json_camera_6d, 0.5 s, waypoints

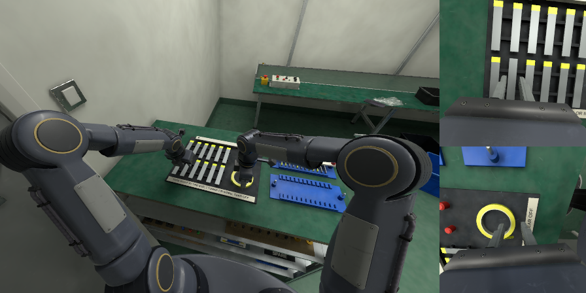R 100 144 680, 0 71 70, -12 70 -71, 35. L -158 79 763, 9 45 89, 96 19 -19, 27. Base. Camera 635, 0 -72 -70
{"right": {"position": [0.100, 0.144, 0.680], "rotation": [0.993, 0.083, -0.089, -0.121, 0.697, -0.707], "gripper": 0.035}, "left": {"position": [-0.158, 0.079, 0.763], "rotation": [0.253, -0.875, 0.413, 0.963, 0.187, -0.193], "gripper": 0.027}, "base": [0.000, 0.000, 0.000]}

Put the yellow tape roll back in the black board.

{"right": {"position": [0.100, 0.169, 0.706], "rotation": [0.993, 0.081, -0.081, -0.114, 0.695, -0.710], "gripper": 0.000}, "left": {"position": [-0.158, 0.095, 0.778], "rotation": [0.251, -0.877, 0.409, 0.963, 0.186, -0.193], "gripper": 0.000}, "base": [0.000, 0.000, 0.000]}
